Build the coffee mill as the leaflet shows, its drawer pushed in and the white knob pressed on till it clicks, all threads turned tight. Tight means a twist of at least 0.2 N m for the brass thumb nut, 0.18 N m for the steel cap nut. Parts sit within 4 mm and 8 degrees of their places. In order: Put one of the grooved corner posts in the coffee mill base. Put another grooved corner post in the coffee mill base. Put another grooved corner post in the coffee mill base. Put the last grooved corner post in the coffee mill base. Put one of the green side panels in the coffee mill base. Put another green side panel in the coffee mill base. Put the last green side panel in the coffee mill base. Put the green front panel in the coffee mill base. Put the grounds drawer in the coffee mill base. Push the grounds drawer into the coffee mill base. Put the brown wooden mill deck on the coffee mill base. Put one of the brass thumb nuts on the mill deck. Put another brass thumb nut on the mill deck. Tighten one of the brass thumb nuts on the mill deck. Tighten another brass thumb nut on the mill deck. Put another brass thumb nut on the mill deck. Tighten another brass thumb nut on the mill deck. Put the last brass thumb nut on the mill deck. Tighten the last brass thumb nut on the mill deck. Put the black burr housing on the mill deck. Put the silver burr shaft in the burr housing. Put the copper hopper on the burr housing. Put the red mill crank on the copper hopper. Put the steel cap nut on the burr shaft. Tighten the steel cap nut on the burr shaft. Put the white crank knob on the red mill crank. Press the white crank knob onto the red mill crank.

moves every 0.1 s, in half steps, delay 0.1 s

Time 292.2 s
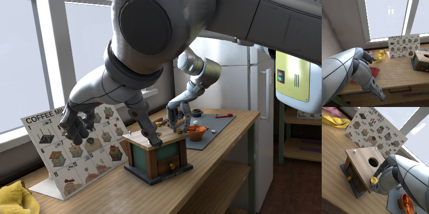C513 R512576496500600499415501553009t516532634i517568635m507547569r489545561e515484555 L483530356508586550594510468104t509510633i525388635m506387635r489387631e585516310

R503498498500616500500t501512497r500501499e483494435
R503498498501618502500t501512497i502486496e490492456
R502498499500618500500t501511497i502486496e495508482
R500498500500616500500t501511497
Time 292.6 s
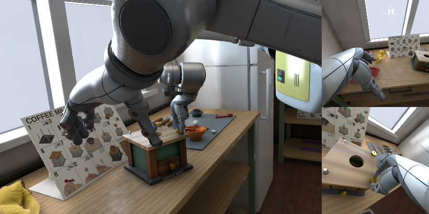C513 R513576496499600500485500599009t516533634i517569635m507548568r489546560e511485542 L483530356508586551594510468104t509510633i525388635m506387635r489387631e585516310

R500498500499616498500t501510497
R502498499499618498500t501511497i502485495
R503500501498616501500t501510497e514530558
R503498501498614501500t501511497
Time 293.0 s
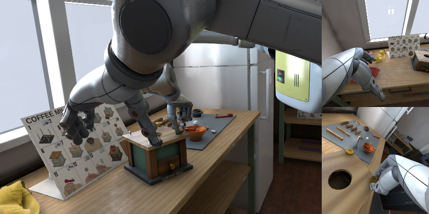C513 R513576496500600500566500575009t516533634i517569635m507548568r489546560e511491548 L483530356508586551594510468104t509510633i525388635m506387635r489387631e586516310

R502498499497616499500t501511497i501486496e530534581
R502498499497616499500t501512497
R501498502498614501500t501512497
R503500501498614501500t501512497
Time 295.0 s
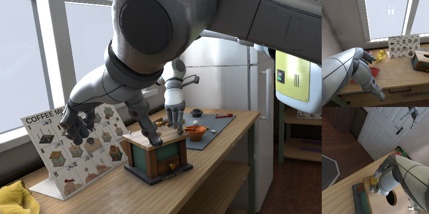C513 R513576496500600500490500401013t515529634i517568635m507548568r489546560e540484591 L483530356508586551594510468104t509510633i525388635m506387635r489387631e585516310

R502502503502404499500t500497500i500503500
R500500500500388500500t499496500i499505500m500499503r500499503
R502498499498382501500i499506500m500499507r500499506
R503498498500380500500t500499500i499503500m500498508r500499507e428516414
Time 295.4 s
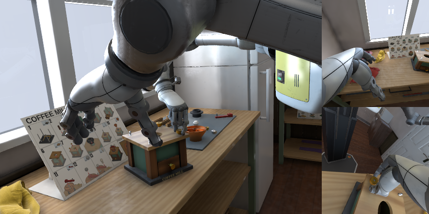C513 R512576496499600500556500417018t515526634i516573635m507548570r489546562e534495587 L483530356508586550594510468104t509510633i525388635m506387635r489387631e585516310

R503498501502378499500t500501500m499500507r500499506
R501498502503380501500t500501500m499500502r500499505
R503498501503380501500m500500502r500499504
R501498502504380502500m500500502e451482398
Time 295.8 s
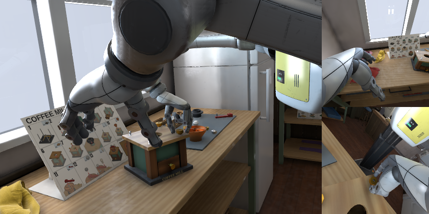C513 R513576496500600498600500492019t515526634i516576635m507547577r489544570e520498570 L483530356508586551594510468104t509510633i525388635m506387635r489387631e586516310

R501500502504380502500
R501498502504380502500m500501502
R502498503504378502500
R501498504502380503500e486462440
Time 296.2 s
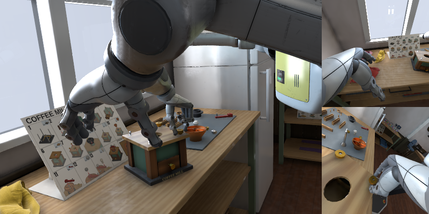C513 R513576496501600498569501573019t515526634i516576635m507547579r489544571e512494552 L483530356508586551594510468104t509510633i525388635m506387635r489387631e586516310

R501498504502380503500
R499498503502380503500
R499498503501380502500
R499498503501380502500e508450494
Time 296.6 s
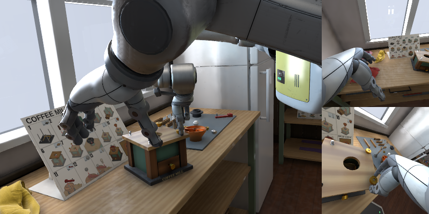C513 R513576496501600499486501599019t515526634i516576635m507547580r489544571e511486543 L483530356508586551594510468104t509510633i525388635m506387635r489387631e585516310

R499498503499380503500
R502498503499380503500
R502498503499380503500e530450552
R501498502498380501500
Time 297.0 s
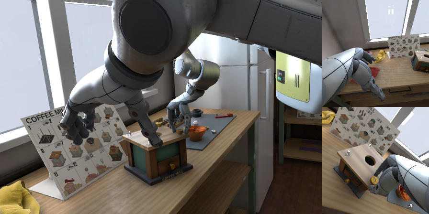C513 R513576496500600500414500552019t515526634i516576635m507547580r489544571e514476546 L483530356508586551594510468104t509510633i525388635m506387635r489387631e585516310

R501496502500380500500e552448585
R502496503498386501500
R504496502497394499500e562468589
R505498504497408499500e555490579
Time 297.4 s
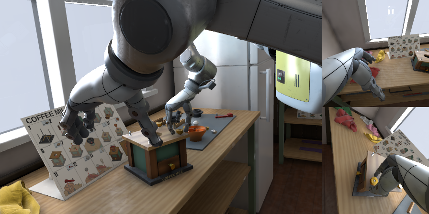C513 R513576496500600501405500468019t515526634i516576635m507547580r489544571e524465563 L483530356508586551594510468104t509510633i525388635m506387635r489387631e585516310

R502498503497426499500e542500563
R499496503497456499500
R499496503497484499500
hold
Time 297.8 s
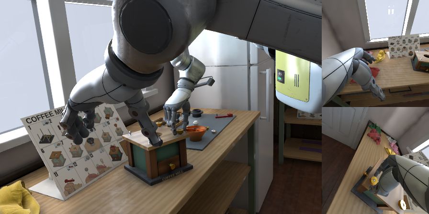C513 R513576496500600501428500430019t515526634i516576635m507547580r489544571e532464574 L483530356508586551594510468104t509510633i525388635m506387635r489387631e585516310

hold
Rt500501500i500499500
Rt501504500i500495500
hold
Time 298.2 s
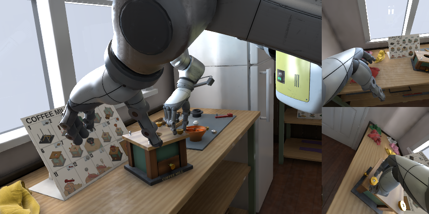C513 R513576496500600500429500430018t515527634i516575635m507547580r489544571e533463575 L483530356508586551594510468104t509510633i525388635m506387635r489387631e585516310

Rt501504500i500495500
R503500501t500504500i500495500
Ri501495500
Rt500500499i500499500
Rt500505498i501494498r500500499
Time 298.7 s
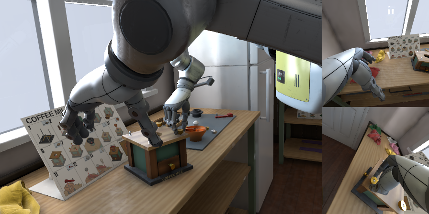C513 R513576496500600500428500430012t515530634i516570636m507547580r489544571e533463575 L483530356508586551594510468104t509510633i525388635m506387635r489387631e585516310

Rt501511497i502489496m500500497r500500497
Rt501514497i502486496
R504498502498502501500t501514497m500500496r500500497
R501498502500522500500t501513496m500500497r500500497
R500500500500546500500t501513497i502487496m500500497r500500497
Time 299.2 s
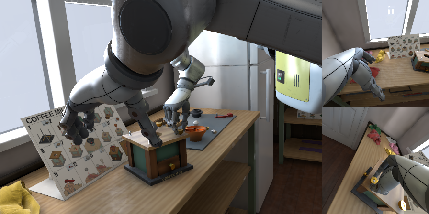C513 R513576496500600500427500432010t516532634i517568635m507547576r489544568e533464575 L483530356508586551594510468104t509510633i525388635m506387635r489387631e585516310

R500500500500560500500t501513496m500500497r500500497
R501500502500568500500t501514496m500500497r500501497
R501500502501586502500t501514496m500500497r500501497e447544446
R502500499501604502500t501514496m500500497r500501497
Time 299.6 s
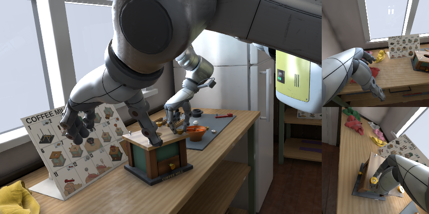C513 R512576496501600499404501473010t515531634i517567635m507547572r489545564e528472574 L483530356508586551594510468104t509510633i525388635m506387635r489387631e585516310

R502500499501612502500t501514496m500500497e434552405
R502500499501616502500t501514496m500501497r500501498
R503498501503618501500t501514496
R503498501502616499500t501514496r500501499e469528422
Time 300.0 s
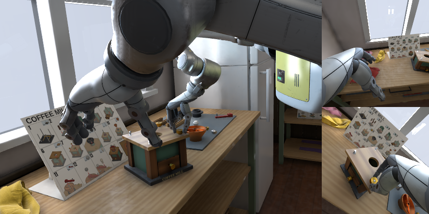C513 R512576496500600499415501553010t515532634i517568635m507548568r489546561e516483557 L483530356508586551594510468104t509510633i525388635m506387635r489387631e585516310

R502500499502616499500t501513496e478492423
R502498499503616501500t501513497e486482435
R502498499501616502500e492500467
R500498500500618500500t501512497
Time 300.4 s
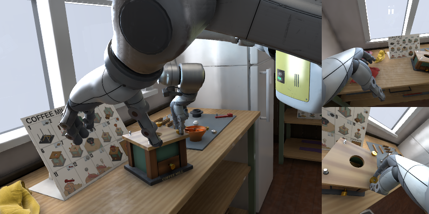C513 R512576496500600500485500599010t516533634i517569635m507549568r489546560e511484543 L483530356508586551594510468104t509510633i525388635m506387635r489387631e585516310

R500498500499618498500t501511497
R501498502499616498500
R501498502498616501500
R502498499498616501500e517526558
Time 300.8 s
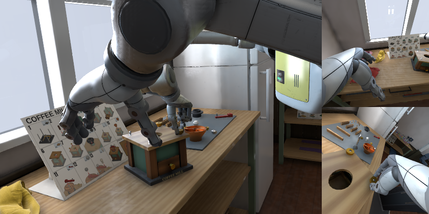C513 R512576496500600500565500576009t516533634i517569635m507548568r489546560e511491547 L483530356508586551594510468104t509510633i525388635m506387635r489387631e585516310

R502498499498616501500
R500498500498616501500e533530582
R501498502497616499500
R501498502497616499500
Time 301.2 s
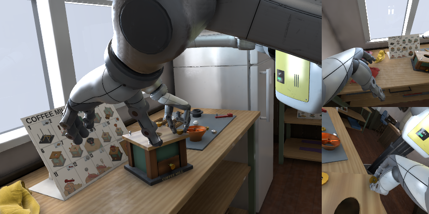C513 R512576496500600501600500499009t516533634i517569635m507548568r489546560e516497562 L483530356508586551594510468104t509510633i525388635m506387635r489387631e586516310

R501498502498614501500
R500498500498616501500
R500498500498616501500
R501500502498614501500
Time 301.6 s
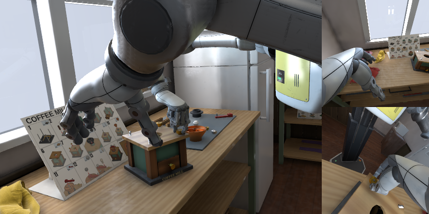C513 R512576496500600501564501423010t516532634i517568635m507548568r489546560e528498581 L483530356508586551594510468104t509510633i525388635m506387635r489387631e586516310

R501500502498608501500e552454549
R500498500498600501500
R500498500497576502500
R502496499497536502500
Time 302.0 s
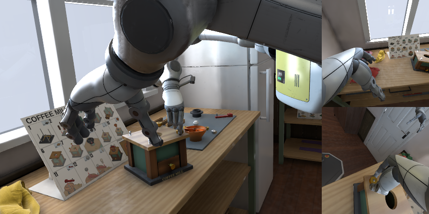C513 R512576496500600501492501400010t515532634i517568635m507548568r489546560e539488591 L483530356508586551594510468104t509510633i525388635m506387635r489387631e585516310

Rt502513496
R501498502
R501498502500500500500
R503498501t501507498i501494498
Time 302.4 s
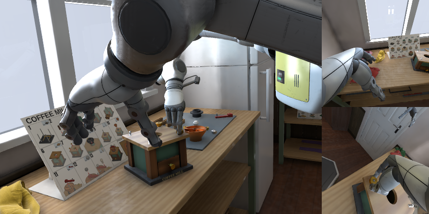C513 R512576496500600500484500401010t515532634i517567635m507548568r489546560e540484591 L483530356508586551594510468104t509510633i525388635m506387635r489387631e585516310

R503500501t500499500i500499500
R504500502500492500500i500501500
R504500502500482500500t500499500
R504500502500456500500i500501500
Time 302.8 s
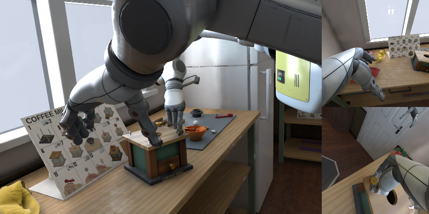C513 R512576496500600500487500401013t515530634i517569635m507548568r489546560e540485591 L483530356508586551594510468104t509510633i525388635m506387635r489387631e585516310

R503500501500418500500t500499500i500501500e474554486
R503500501500392500500t499496500i500504500
R502500499500384500500
R502498499500384500500i500503500m500499502r500499502
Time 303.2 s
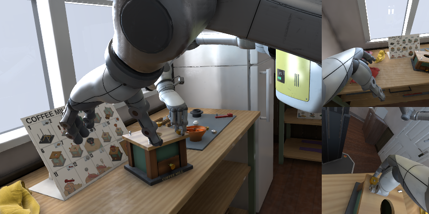C513 R513576496500600500548500412017t515527634i517572635m507548568r489546560e535494589 L483530356508586550594510468104t509510633i525388635m506387635r489387631e585516310

R502498499500384500500t500500501m500499506r500498505
R503498501503382501500i500501500m500498508r500497507
R503498501503382501500t500501500m500499508r500498507
R501498502503384501500m499500506r500499506e448488400
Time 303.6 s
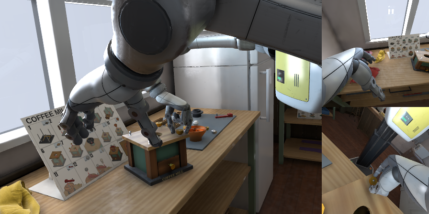C513 R513576496500600498598500480018t514526635i517574635m507546575r489543566e522499572 L483530356508586550594510468104t509510633i525388635m506387635r489387631e586516310

R501500502504384502500i499501500m499500502
R502500503504384502500m500501502
R502498503504384502500
R502498503502382503500e481464436
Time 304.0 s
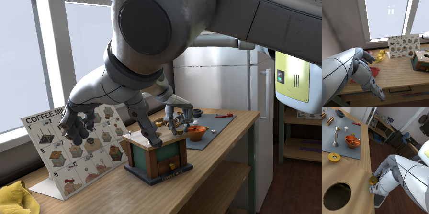C513 R513577496501600499579500561018t515527634i516576635m507547579r489543571e513496554 L483530356508586551594510468104t509510633i525388635m506387635r489387631e585516310

R501498502501382502500
R499498503501384502500
R499500503502384503500
R499498503501382504500e504452481
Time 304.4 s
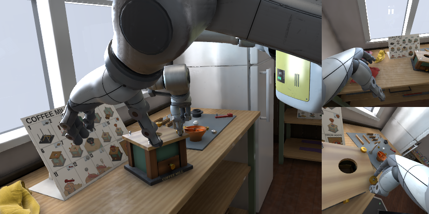C513 R513576496501600499505501600019t515526634i516576635m507547580r489543571e511488544 L483530356508586551594510468104t509510633i525388635m506387635r489387631e586516310

R501498502499382503500
R502498503500384500500
R502498503501384502500e521450534
R501498502498384501500
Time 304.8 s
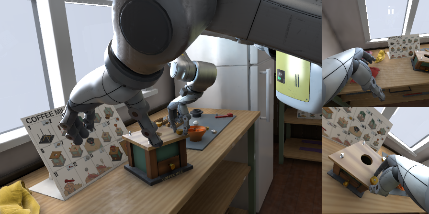C513 R513577496501600500426501568019t515526634i516576635m507547580r489543571e512479544 L483530356508586551594510468104t509510633i525388635m506387635r489387631e585516310

R501498502498384501500e541450572
R502496503498384501500
R504496502498386501500e558450584
R504498502497398499500e557464578
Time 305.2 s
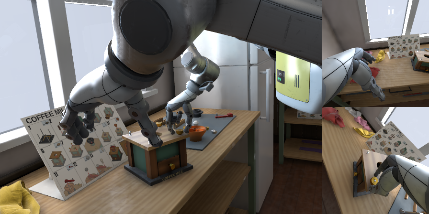C513 R512577496500600501401500488019t515526634i516576635m507547580r489543571e521468558 L483530356508586551594510468104t509510633i525388635m506387635r489387631e585516310

R502498503499416498500e550488575
R501496504497442499500e538502557
R499498503496474501500
R501498502497494499500
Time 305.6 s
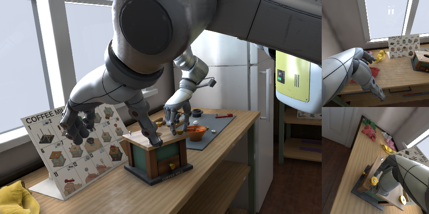C513 R513576496500600501421500438019t515526634i516576635m507547580r489543571e531464572 L483530356508586551594510468104t509510633i525388635m506387635r489387631e585516310

hold
hold
Rt500503500i500496500
Rt501505500i500495500
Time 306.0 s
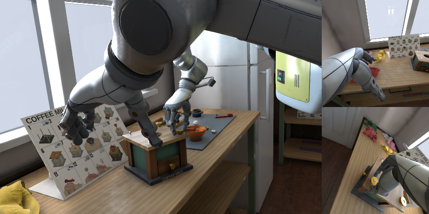C513 R513576496500600500422500438019t515527634i516576635m507547580r489543571e531464573 L483530356508586551594510468104t509510633i525388635m506387635r489387631e585516310

Ri500495500
Rt501504500i501494500
Rt500499500i501495500
Ri500497500
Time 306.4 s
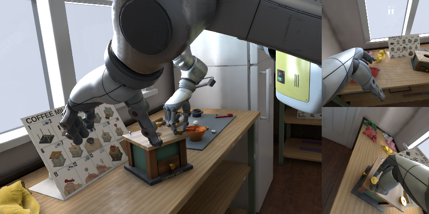C513 R513576496500600500422500438011t515531634i517570636m507547580r489543571e531464573 L483530356508586551594510468104t509510633i525388635m506387635r489387631e585516310

Rt500505498i500495498
Rt501511497i501490496m500500497r500501497
Rt501515496i502486495r500500497
Rt501514497m500500496r500500497
R504498502500514500500t501513497m500500497r500500497
R501498502500540500500t501513497m500500497r500500497
